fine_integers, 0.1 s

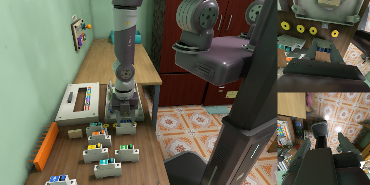R 387 -144 371, 0 0 -100, 0 -100 0, 94. L 90 439 66, 0 -1 -100, -40 -92 1, 44. Base. Camera -372 630 502, 75 -40 -52, -46 -89 2
38713,-14351,37064,31404,4,-17,9400,8977,43880,6604,30640,-6320,-33,4416,0,0,0

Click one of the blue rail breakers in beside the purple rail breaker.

38703,-14374,37064,31415,3,-9,9400,8967,43882,6616,30636,-6331,-37,3423,4,4,1
